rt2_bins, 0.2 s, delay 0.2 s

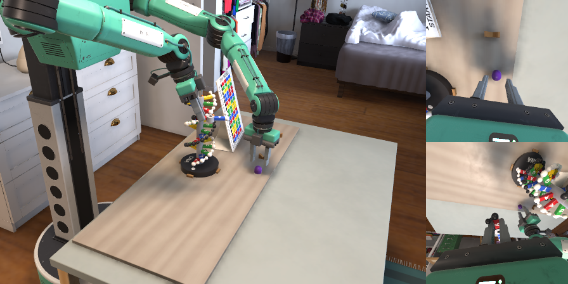R 586 -146 288, 35 14 -93, -38 93 0, 11. L 714 59 62, 0 0 -100, 99 -14 0, 40. Base. Camera 1040 -1094 770, -35 81 -48, 91 41 3

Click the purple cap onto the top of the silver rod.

0 122 138 139 128 128 157 255 128 128 128 128 128 128 162 128 128 128
